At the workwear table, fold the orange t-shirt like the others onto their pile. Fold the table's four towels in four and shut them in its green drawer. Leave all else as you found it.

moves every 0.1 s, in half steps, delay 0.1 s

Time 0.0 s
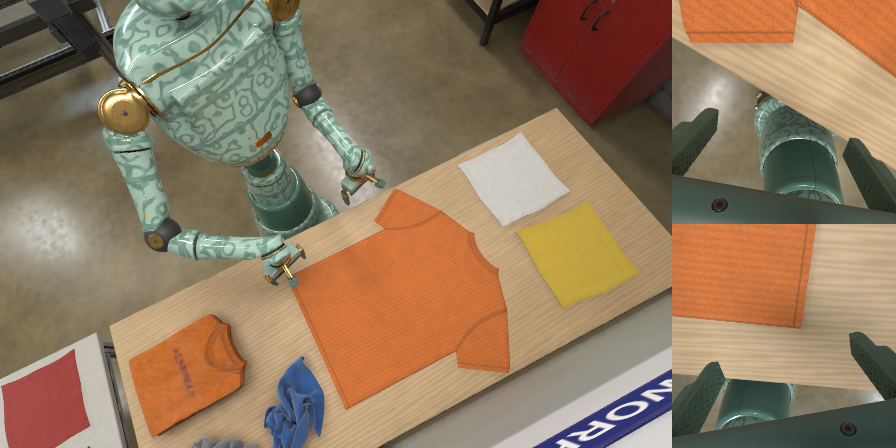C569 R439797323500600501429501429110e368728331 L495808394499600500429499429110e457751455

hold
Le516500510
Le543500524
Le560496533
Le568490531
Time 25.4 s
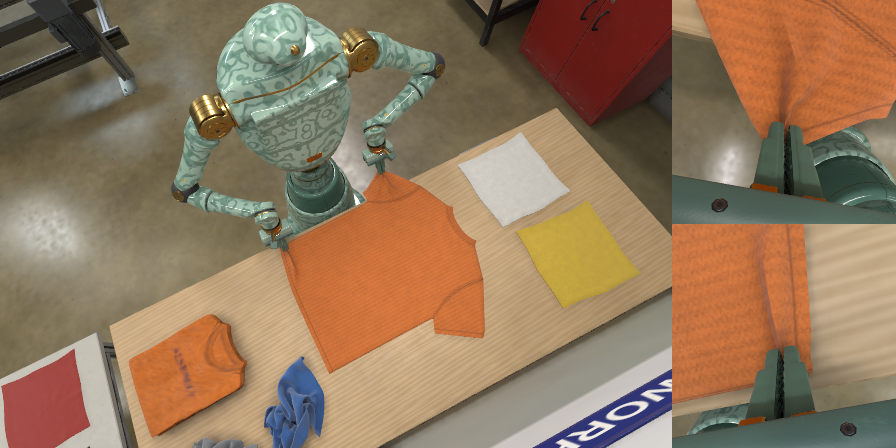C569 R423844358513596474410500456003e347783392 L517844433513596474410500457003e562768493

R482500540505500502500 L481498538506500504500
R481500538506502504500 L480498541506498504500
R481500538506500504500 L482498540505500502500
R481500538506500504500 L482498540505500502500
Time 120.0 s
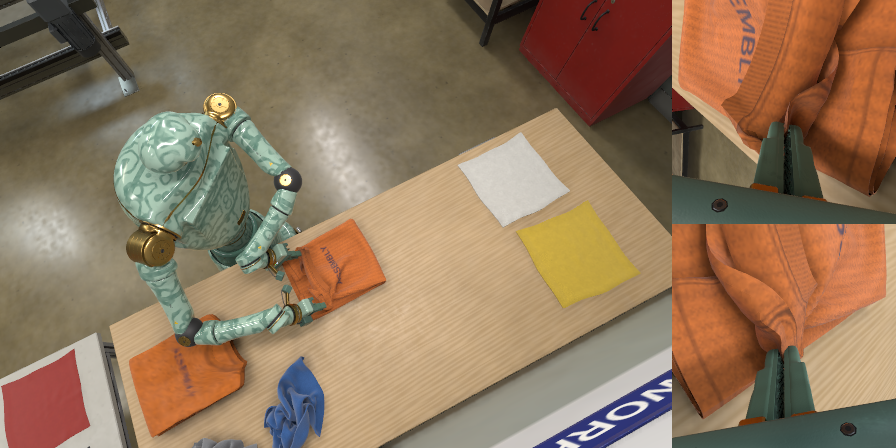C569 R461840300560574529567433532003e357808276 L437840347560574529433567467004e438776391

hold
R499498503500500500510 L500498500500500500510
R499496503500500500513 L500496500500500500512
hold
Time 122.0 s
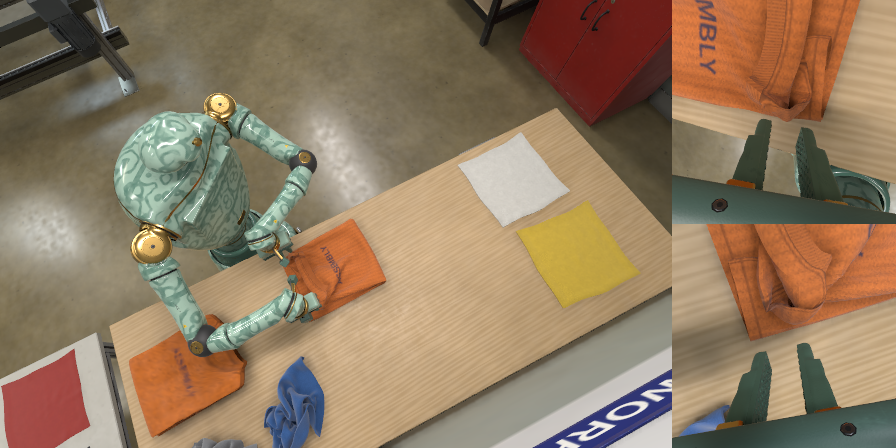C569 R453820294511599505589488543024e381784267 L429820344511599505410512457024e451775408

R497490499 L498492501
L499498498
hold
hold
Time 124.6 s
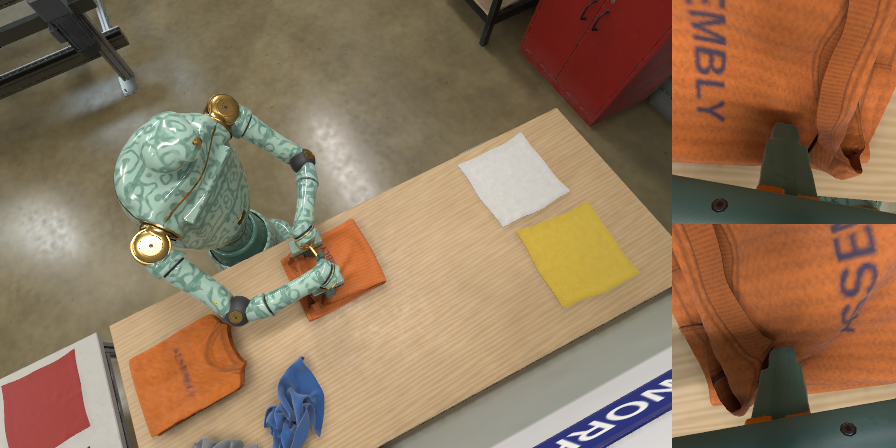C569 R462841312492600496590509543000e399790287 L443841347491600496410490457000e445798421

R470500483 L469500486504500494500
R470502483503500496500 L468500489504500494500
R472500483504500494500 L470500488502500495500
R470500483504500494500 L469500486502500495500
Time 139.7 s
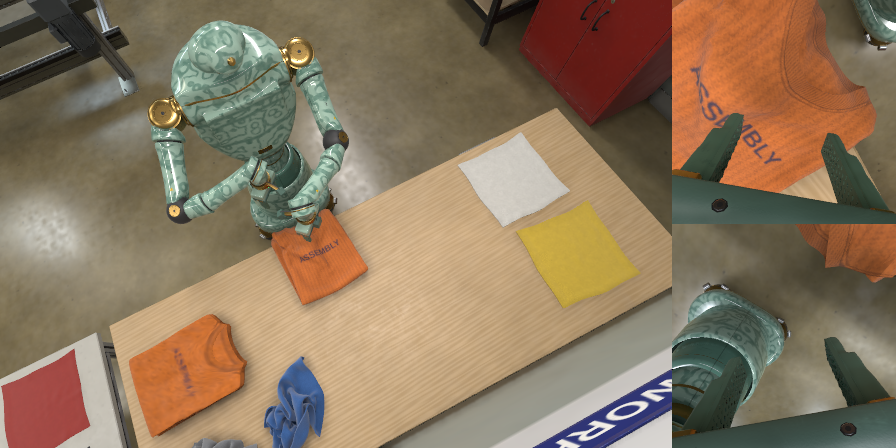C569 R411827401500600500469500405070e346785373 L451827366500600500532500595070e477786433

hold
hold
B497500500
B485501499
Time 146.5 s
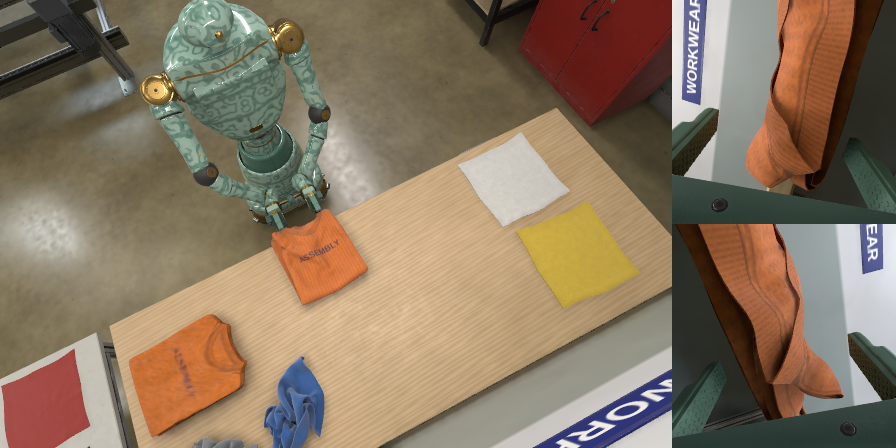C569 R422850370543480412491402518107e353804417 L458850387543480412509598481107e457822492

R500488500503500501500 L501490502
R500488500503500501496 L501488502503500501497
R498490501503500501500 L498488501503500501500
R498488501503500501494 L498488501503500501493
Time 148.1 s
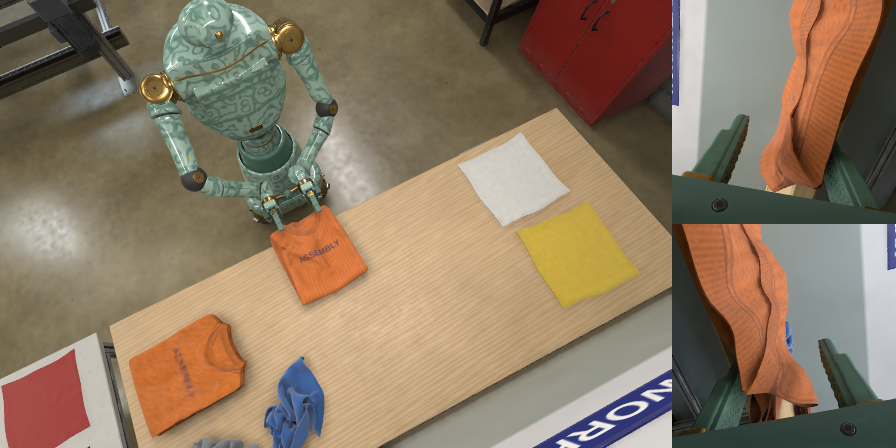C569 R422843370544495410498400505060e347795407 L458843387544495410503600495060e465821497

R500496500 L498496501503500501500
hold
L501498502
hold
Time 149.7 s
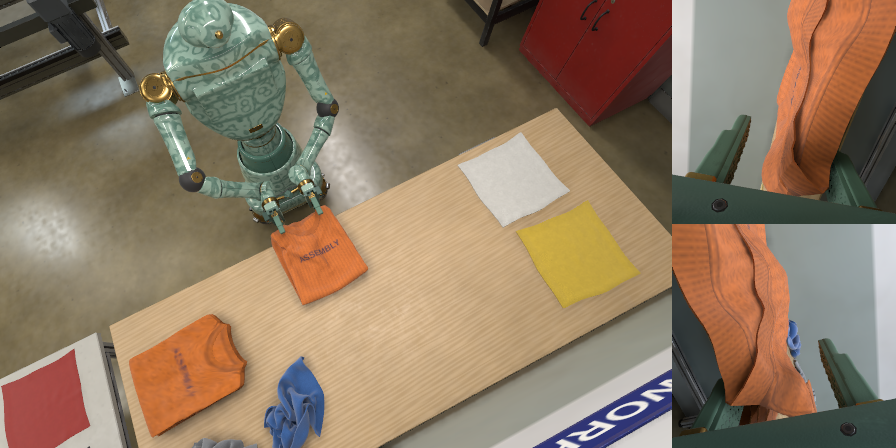C569 R423843367544500410500400500060e348792406 L459843384544500410500600500048e465821496

R502506495499500498487 L502508499500500500490
R502510495 L502512499e501496493
R502512495500500500491 L499512498500500500490
R502516495 L499512498
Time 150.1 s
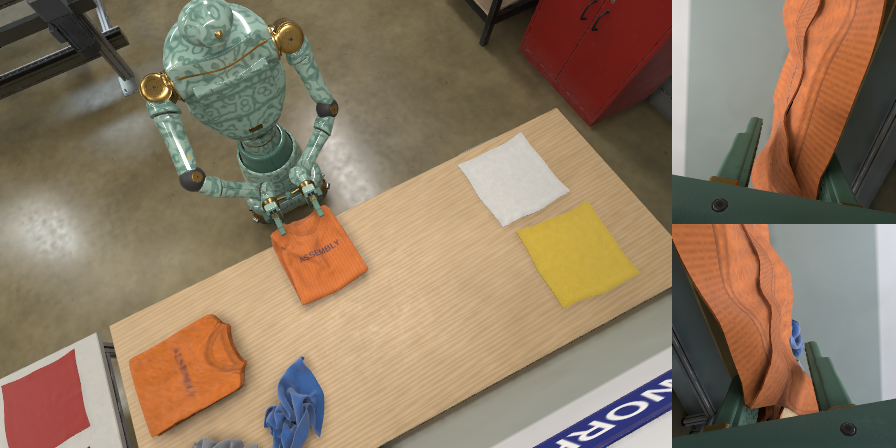C569 R423844367544500410500400500028e348793407 L459844384544500410500600500028e465820495

R502516495500500500490 L499510498500500500490
R502516495 L502512499
R504514494503500501492 L502512499500500500491
R504518494503500501500 L501512497
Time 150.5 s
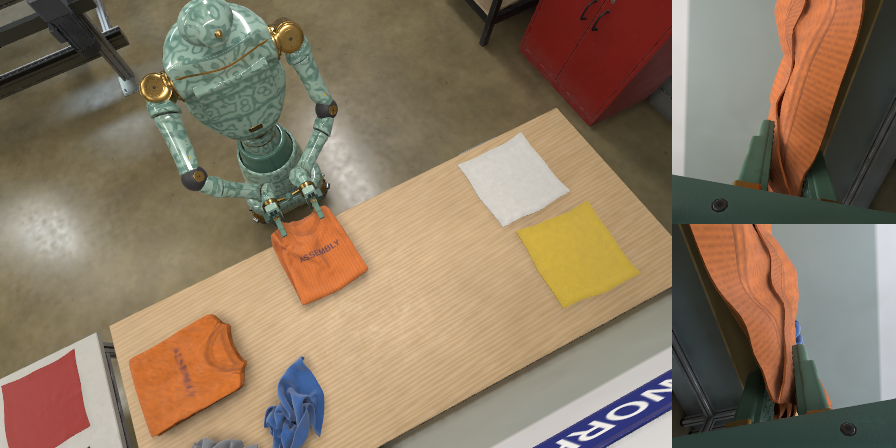C569 R423846367544499410500400501009e349795408 L459847384544500410500600500011e464820494

R505516496 L501510497500500500497
R505512496 L502508499
hold
R504506494503500501496
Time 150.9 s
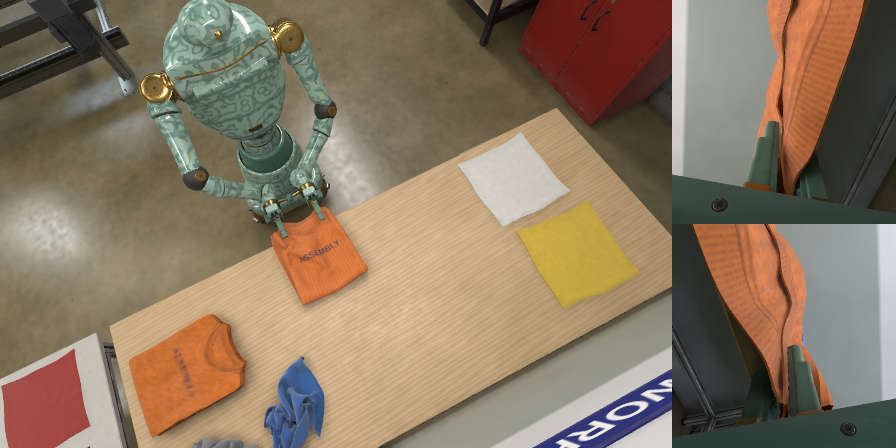C569 R423848367543499410500400501009e350796409 L459848384544499410500600499010e463820494

R504506494503500501497 L501502497503500501496
hold
hold
hold
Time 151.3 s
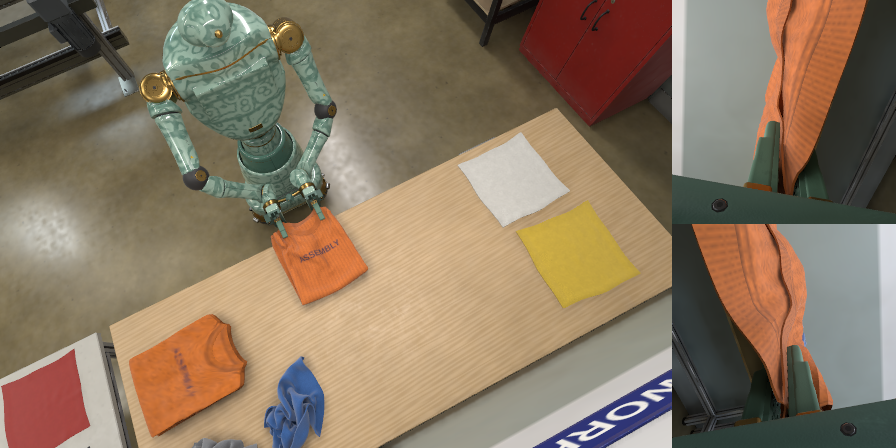C569 R423848367543499410500400501008e350796409 L459848384544500410500600500009e463820494

L502500499
hold
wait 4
L503504496
hold
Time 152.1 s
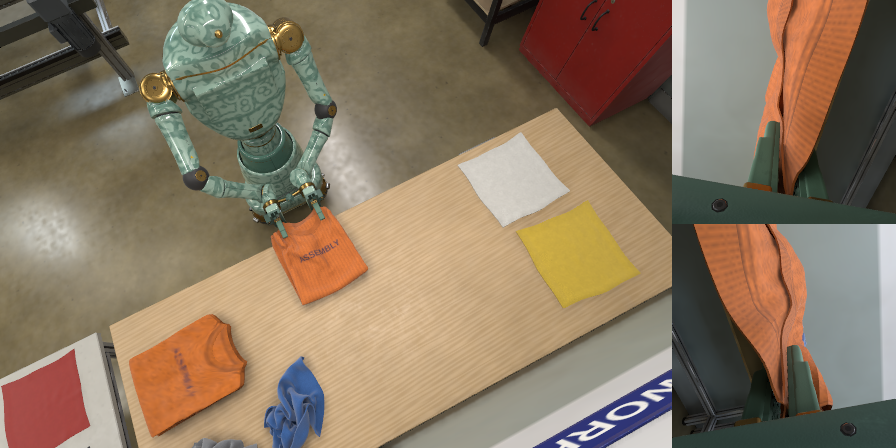C569 R423848367543499410500400501008e350796409 L459849384544500410500600500009e464820494

L501504497500500500500
hold
L502502499
R503502496 L502500499
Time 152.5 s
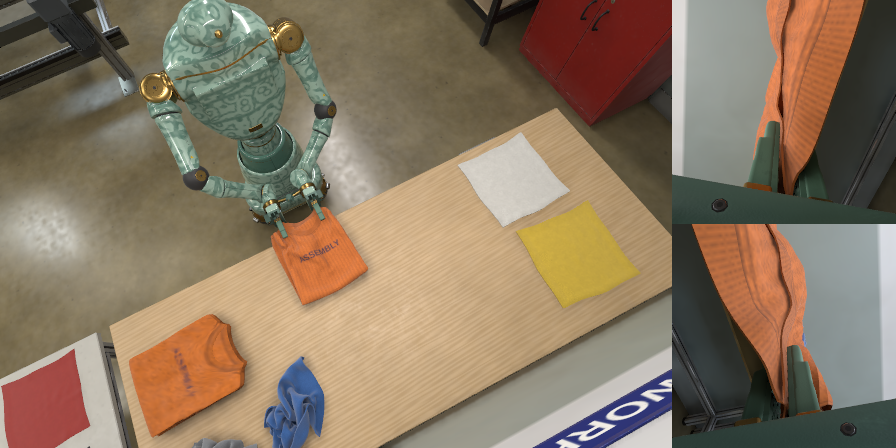C569 R423848367543499410500400501008e350796409 L459849384544500410500600500009e463820494

R502488499505500502500 L499486503504500503500
R501470502509500505500 L498470505509500505500
R502456499512500506500e484454468 L501458502512500506500
R502452495514500506500e486448467 L501454497514500506500
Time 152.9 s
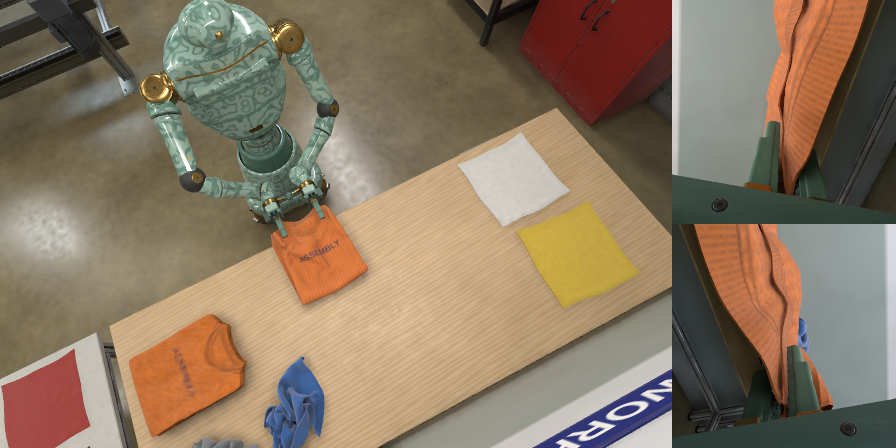C569 R423843367543506410502400494008e347791405 L459843384544506410497600505009e467820496

R504454494515500508500e485448469 L504452494514500506500
R502454495515500508500e485450474 L504452494514500506500
R502454495515500508500 L504454494515500508500
R504452494514500506500 L502452495515500508500
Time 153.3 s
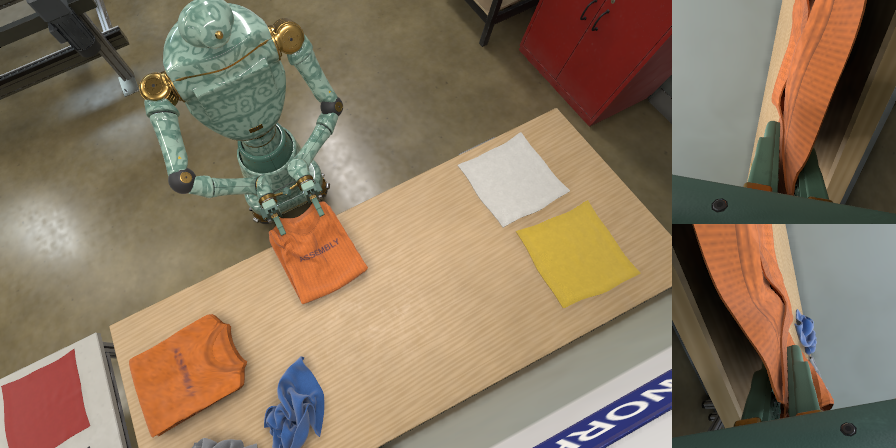C569 R424833366543519412509402483008e344780399 L460833383543518412492598516009e470818496

R504454494516500506500 L502454495517500507500
R503452492517500507500 L504454494517500507500
R504452489515500508500e495444485 L506452488515500508500
R508454485515500508500 L507454483515500508500
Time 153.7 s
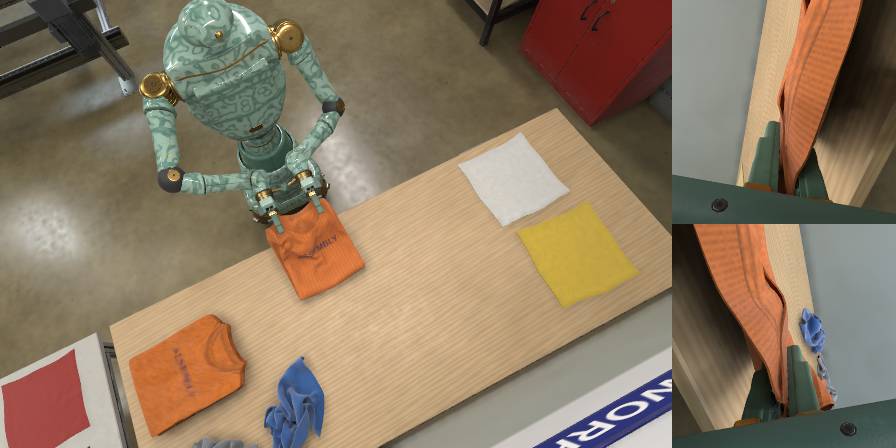C569 R425823364541531415514405472008e341769395 L461823381541531414486595528009e472816492

R508454480517500507500 L508454480517498507500e504478462
R508454480517500507500 L509454482516498506500
R508452480515500508500 L511452481516500506500
R509452482515500508500 L511452481515500508500
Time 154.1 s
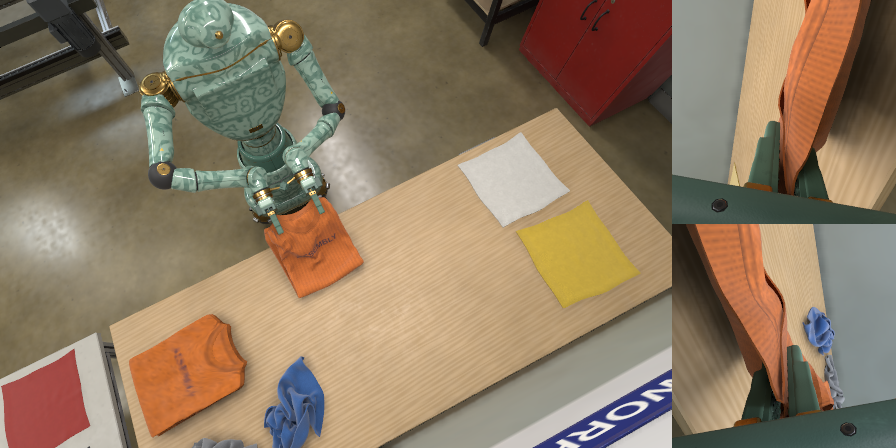C569 R427813359539543419519410461008e340758393 L463813377540543419481590539009e472811483

R509452482517500507500 L511452481515500508500
R509454482517500507500e503450501 L508454480517500507500
R508454480514500506500e508454503 L508456480515500508500
R510456480514500506500 L509458482514500506500
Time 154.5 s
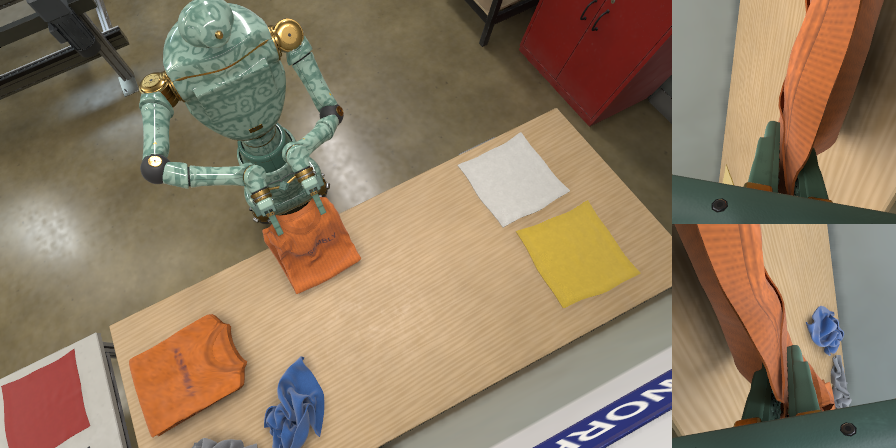C569 R429803355537554425524416451008e341748393 L465803372536554424476584549009e470804474

R508458480514500506500 L509460482513500505500
R508458480512500506500 L511458481512498506500
R508460480512502506500 L511458481512498506500
R508458480512502506500 L510456480512500507500
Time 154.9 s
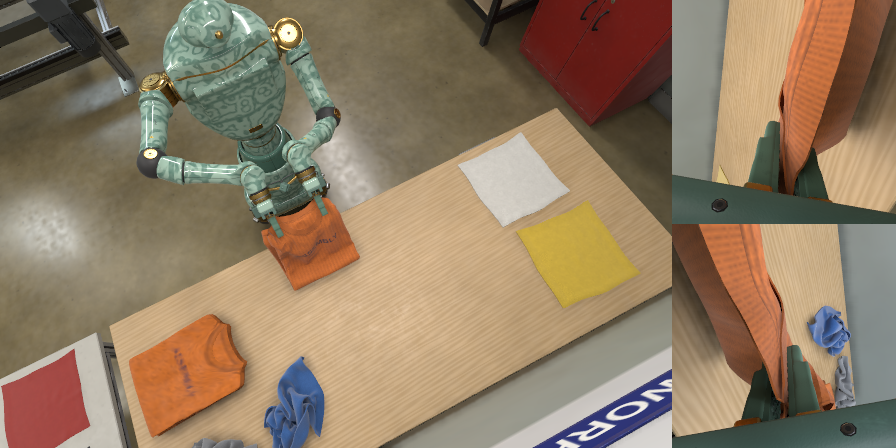C569 R431795351534563430527422443008e342741394 L467795368534563430472578556009e468797466

R509458482512500507500 L511458481512500507500
R509458482512500506500 L509458482512500506500
R507458488511500504500 L505458487511500504500
R503456492511500504500 L505458493511500504500
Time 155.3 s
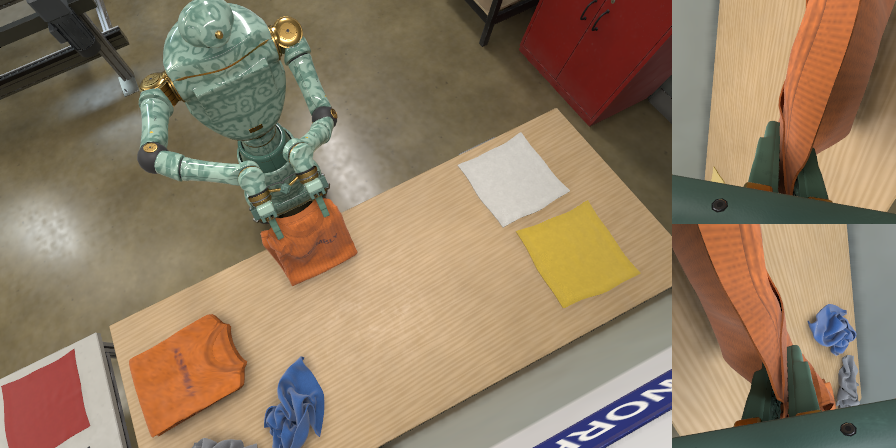C569 R433786347531570436530429437008e345737396 L469786364531570436469571563009e466787458

R502458495509500505500 L505458496509500505500
R504458494509500505500 L504458494508500503500
R504458494509500505500 L504458494508498503500
R502458495509500505500 L504458494509498505500
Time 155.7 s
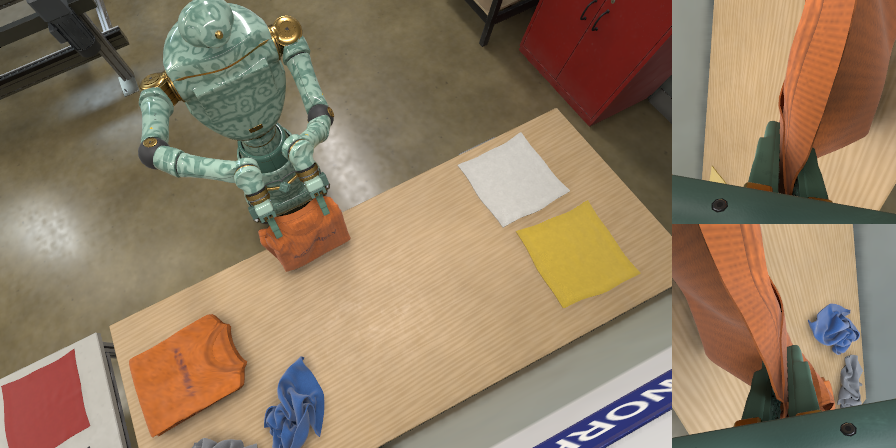C569 R434777345529575441533434432008e348733397 L470777362529575441467566568009e463778453

R501458493508500503500 L504458494509500505500
R502458495506500504500e519480511 L505458496508500503500
R501458497506500504500e519480511 L501456497506500504500
R500456500505500502500e517480512 L500456500504500503500
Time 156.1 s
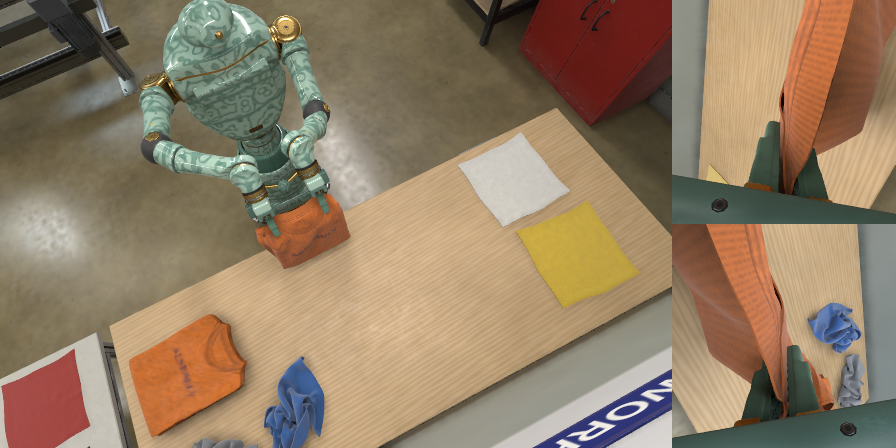C569 R435768344527579445535439429008e352730400 L470769361526579445465561571009e461767450

R498456501504500503500 L501454502503500501500
R498458501504500503500 L499456503505500502500
R501456502505502502500 L499456503
R498460501 L501460502503500501500
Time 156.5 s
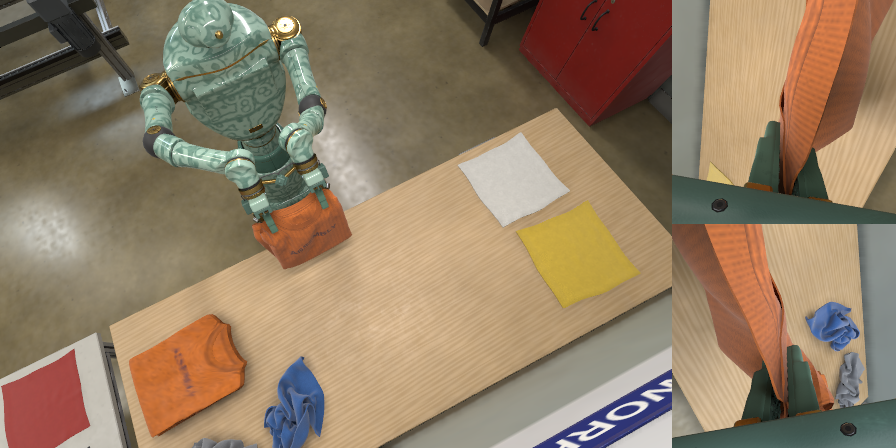C569 R434759343525582448535442426008e356726402 L470759361525581448465558573009e460758448

R499474503501500502500 L501474502503500501500
hold
L498498501
hold
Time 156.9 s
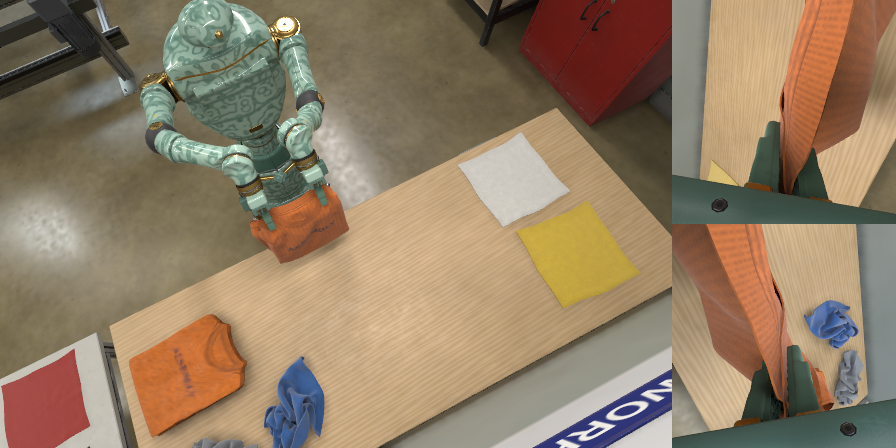C569 R434756343525582448536443426008e357725403 L471756361525582448464557574009e459754448

hold
hold
L499498503
R497498504 L498496505
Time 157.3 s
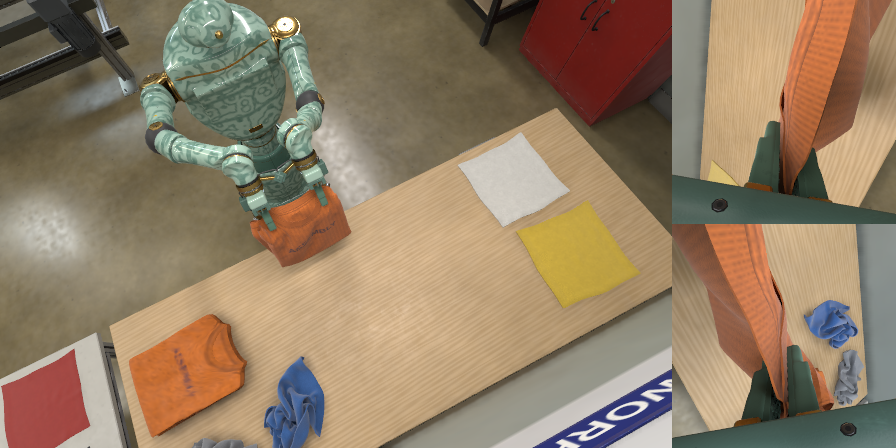C569 R434756343525582448536443426008e357725403 L471756361525582448464557574009e459754448

hold
hold
hold
hold
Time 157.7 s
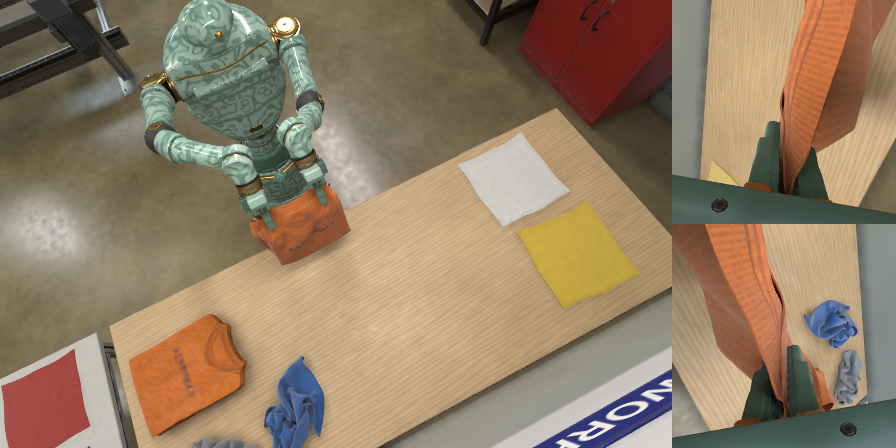C569 R434756344525582448536443426008e356725403 L470756361525582448464557574009e459754448

hold
hold
hold
hold
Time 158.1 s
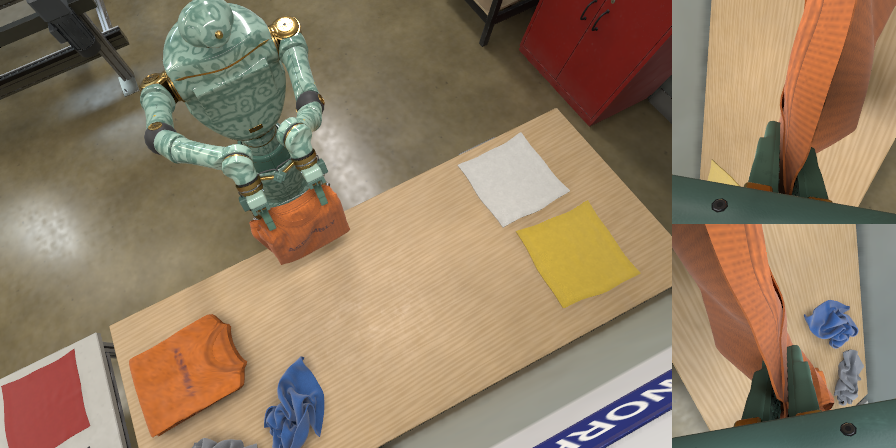C569 R434756344525582448536443426008e356725403 L470756361525582448464557574009e459754448

hold
hold
hold
hold
hold
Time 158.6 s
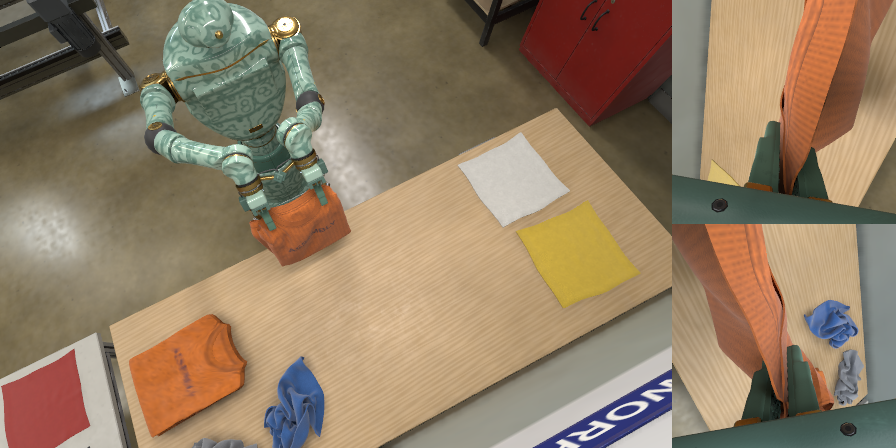C569 R434756344525582448536443426008e356725403 L470756361525582448464557574009e459754448

hold
hold
hold
hold
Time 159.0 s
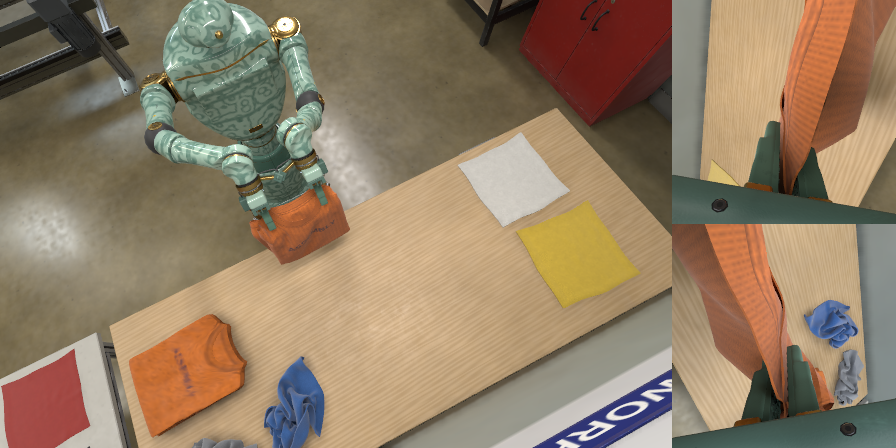C569 R434756344525582448536443426008e356725403 L470756361525582448464557574009e459754448

hold
hold
hold
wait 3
B501500499
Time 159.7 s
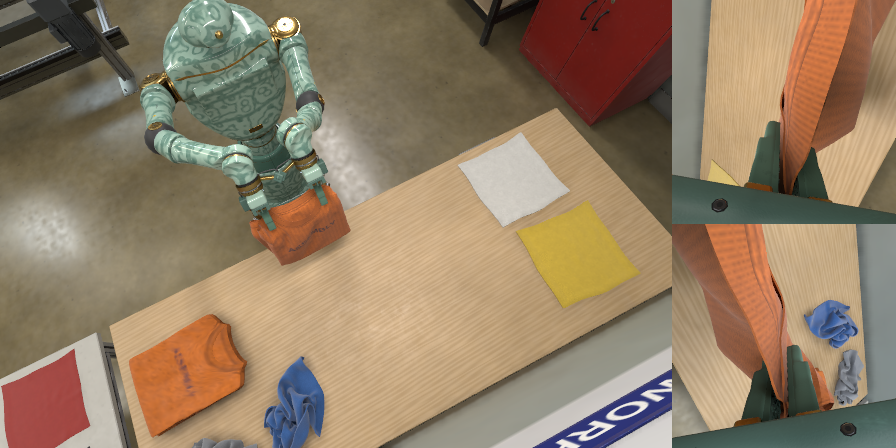C569 R434756344525582448536443426008e356725403 L470756361525582448464557574009e459754448

B502499498
B503499497
L498498501 B504499496
B505499496
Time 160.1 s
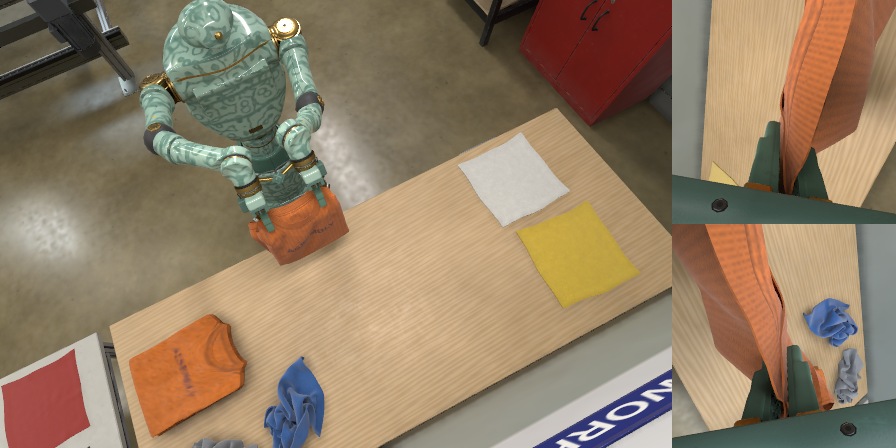C569 R433756342524582448535443426008e356725402 L469756359524582448465557574009e458754446

B506499495
B507499495
B508499494
B508498493
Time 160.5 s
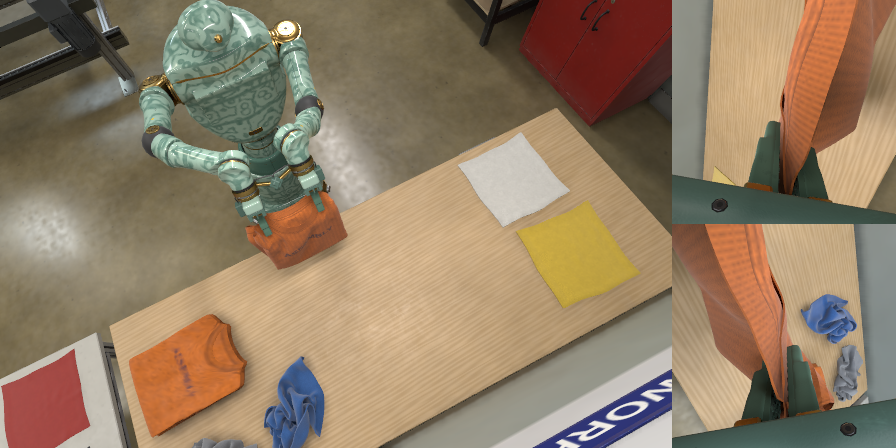C569 R431756338524582448534443426008e355725400 L468756355524582448466557575009e458754441

B508498493
B509498492
B511498491
R500498500 B511498491
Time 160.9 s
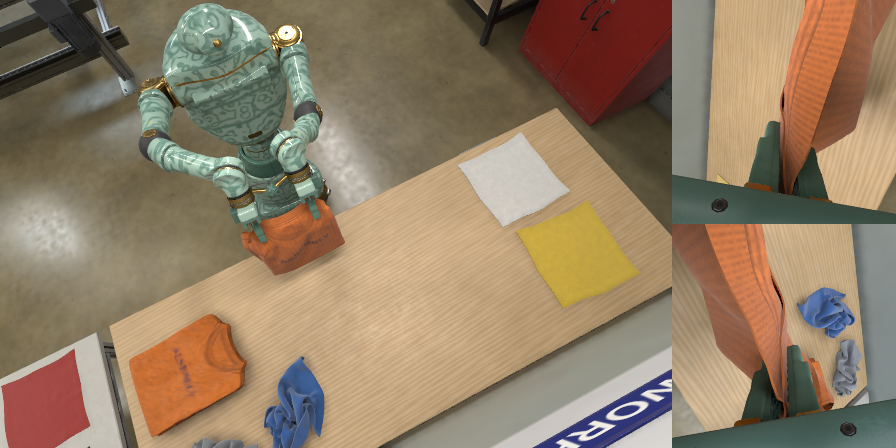C569 R428756333522582447532442425008e353725396 L465756349522582447468557575009e457754435

B512498490
B513497490
B513497489
B514497488
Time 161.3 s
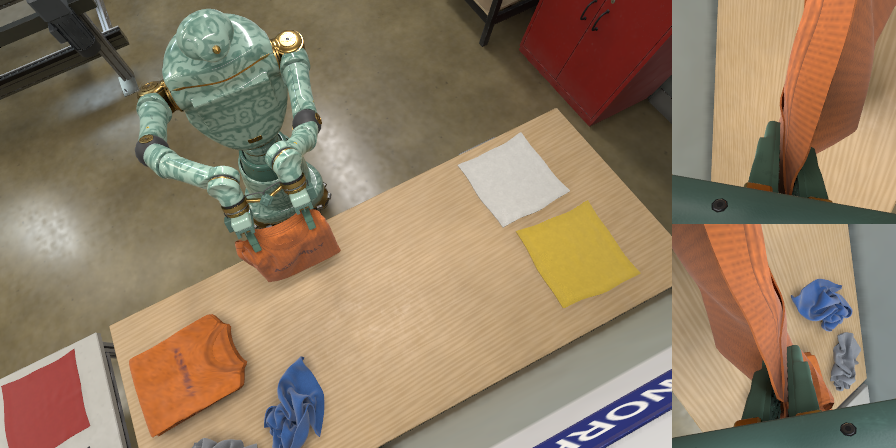C569 R424756326521582446530443424008e351725391 L461756340521582447470557576009e456754428

B514497488
B515497488
B516497487
B516497486
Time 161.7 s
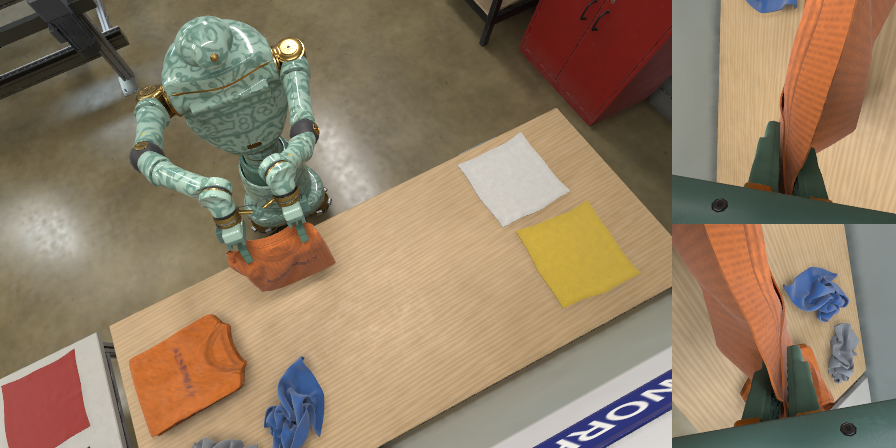C569 R418756318519582446527443423008e348725386 L456756331519582446473557577009e454754418

B517496486
B518496486
B518496485
B518496484
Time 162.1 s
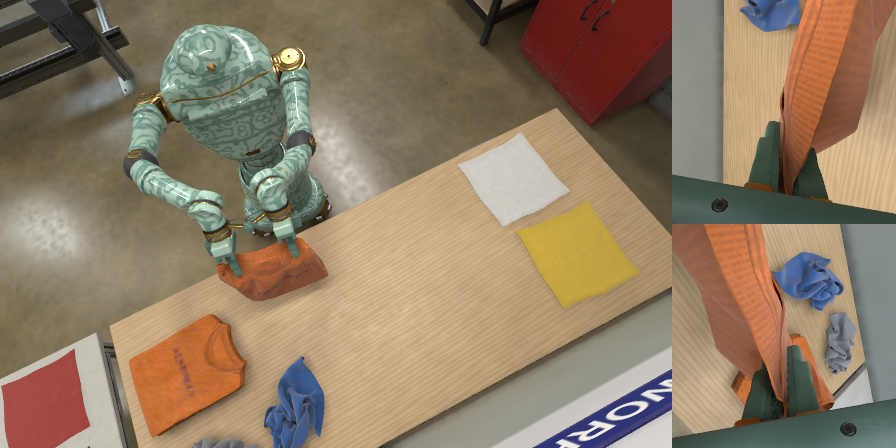C569 R411756308516582445524443422008e344725380 L449756320516582445477557579009e452754407

B519496484
B520496484
B520496484
B520496483
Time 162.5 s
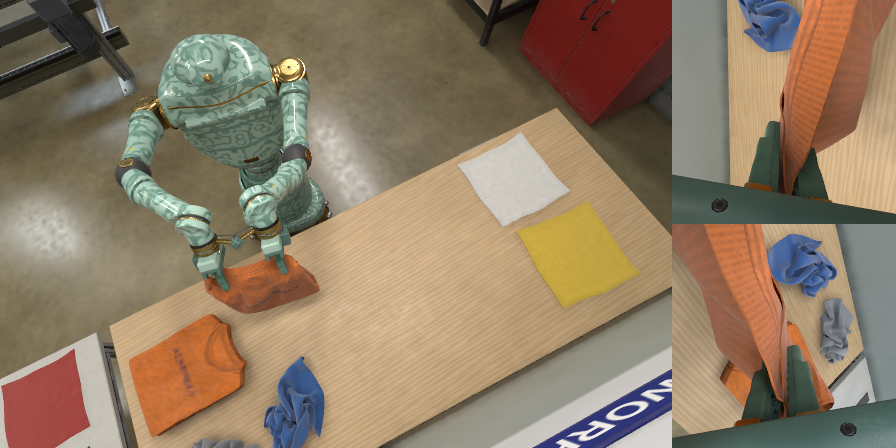C569 R403756298513582444520443421008e339725373 L442756308514582444480557580009e449754395

B520496483
B521496483
B521495482
B521495482
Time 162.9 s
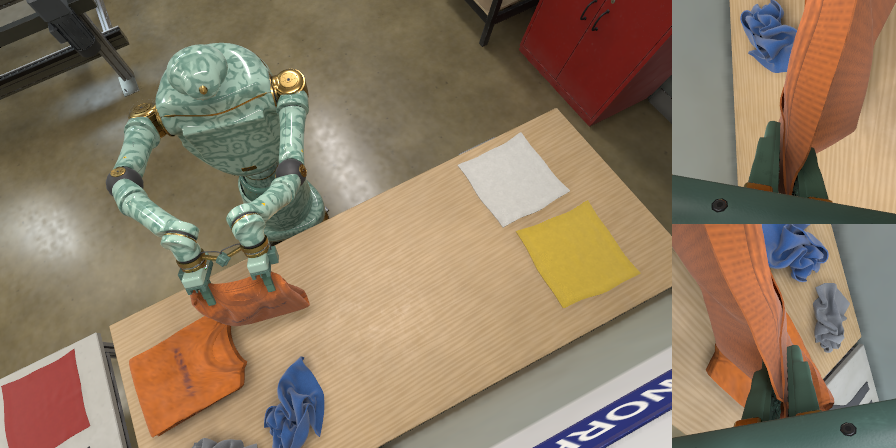C569 R394756288510582444516443420008e334725366 L433756296511582444485557581009e444754382

B522496482
B522496482
B522495482
B522495481
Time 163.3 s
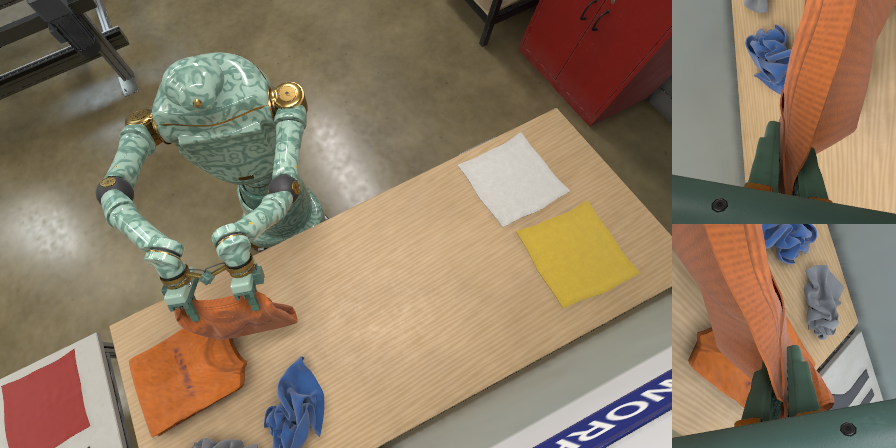C569 R384756278507582443511443419008e328725359 L424756283507582443489557581009e439754369

B523495481
B523495482
B522495482
B522495481
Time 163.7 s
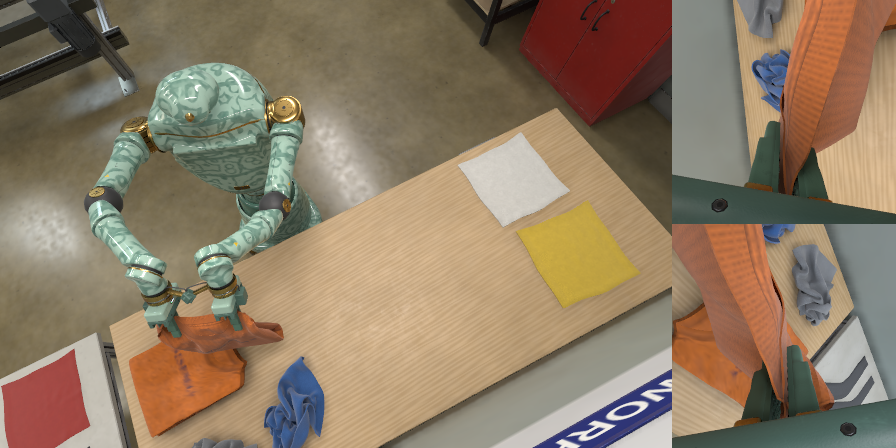C569 R373756268504582443507443418008e322725352 L413756271504582443494557582009e433754356

B523495481
B523495481
B523495481
B522496481
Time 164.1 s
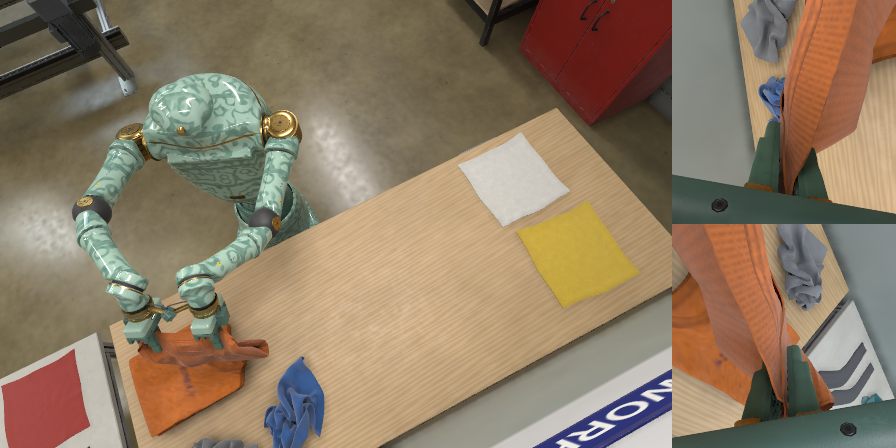C569 R360756259501582443502443418008e315725345 L401756259501582443498557582009e426754343

B522496482
B522495482
B522495481
B522495482
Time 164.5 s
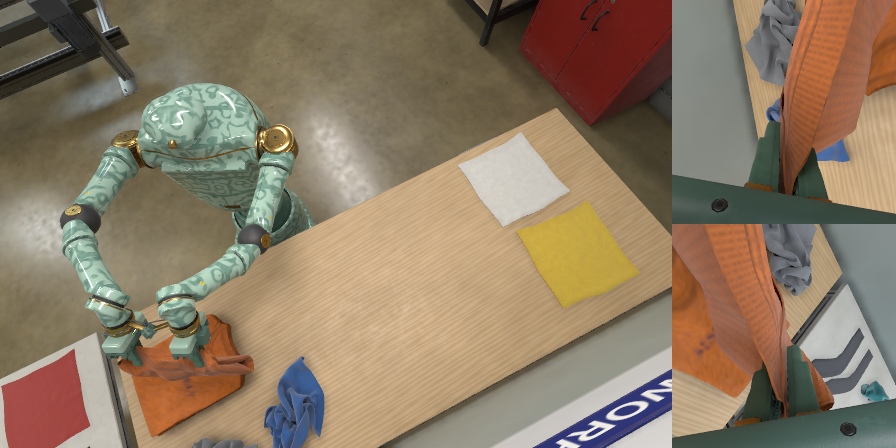C569 R349756250498582443497443418008e308725339 L389756249498582443503557582009e419754331

B522495482
B521496482
B521496483
B521495483
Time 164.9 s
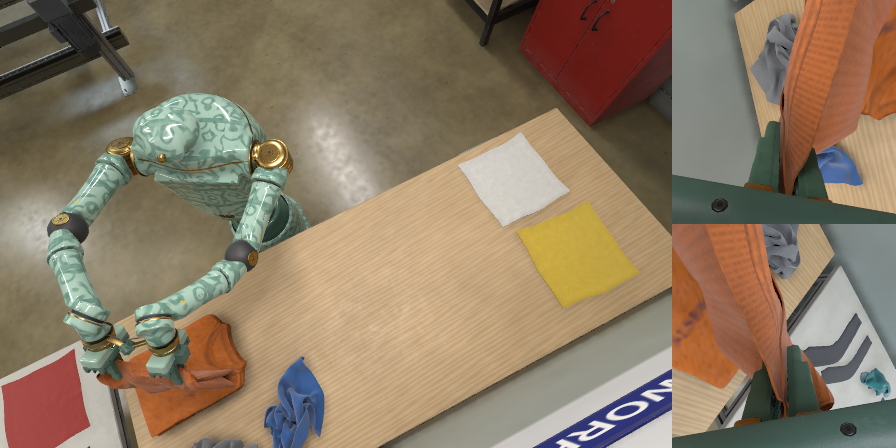C569 R337756243494582443493443418008e301725334 L377756239495582443507557582009e411754319

B520495483
B520496483
B520496483
B519496484
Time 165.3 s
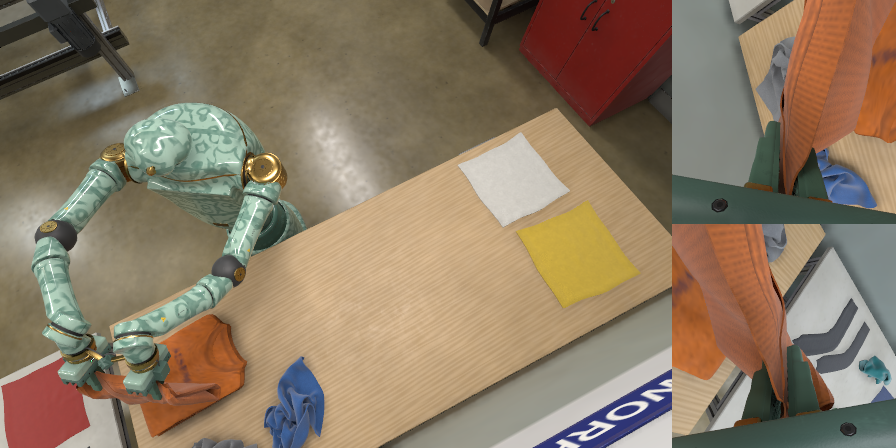C569 R325756236492582443489443419008e294725329 L364756231492582443512557581009e403754309

B519496485
R499498503 B518496485
B517496485
B517497486
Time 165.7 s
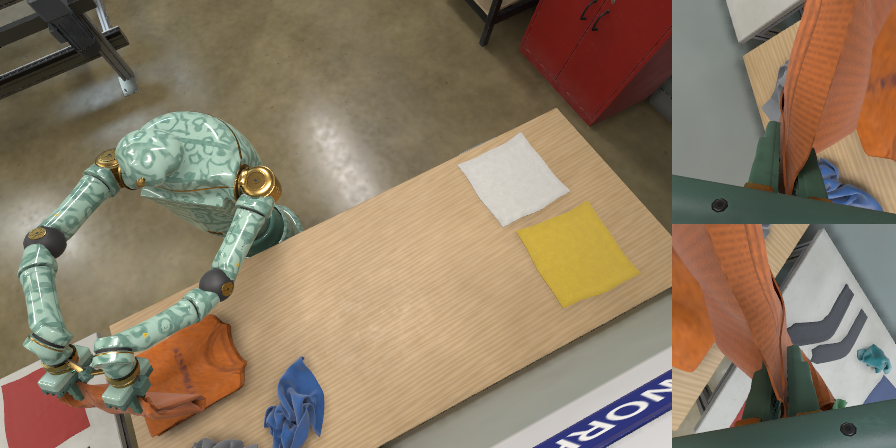C569 R314756231489582444485443419008e287725325 L353756224489582444515557581009e395754300

B517497486
B516497487
B516497487
B515497487
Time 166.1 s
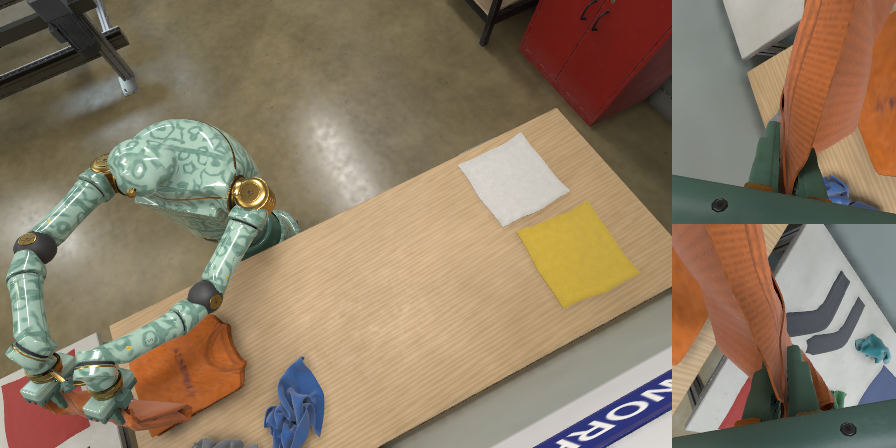C569 R304756227487582444482443420008e281725322 L343756218487582444519557580009e388754292

B514497488
B513497489
B513497490
B513497490
